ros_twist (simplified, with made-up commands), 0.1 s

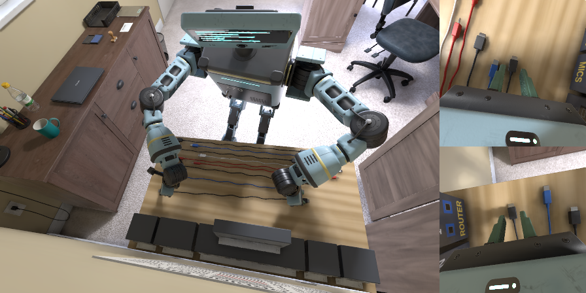R 648 -202 46, 14 -48 -87, -96 -30 0, 31. L 480 378 44, -15 49 -86, 96 29 0, 31. Base. Camera 812 218 932, -44 -25 -86, -37 93 -8

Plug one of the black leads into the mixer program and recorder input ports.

right_twist: {linear: {x: 0.012, y: -0.028, z: -0.060}, angular: {x: 0.00, y: 0.00, z: 0.00}}
right_gripper: {position: 0.031}
left_twist: {linear: {x: -0.004, y: 0.032, z: -0.056}, angular: {x: 0.00, y: 0.00, z: -0.07}}
left_gripper: {position: 0.031}
cmd_vel: {linear: {x: 0.000, y: 0.000}, angular: {z: 0.00}}
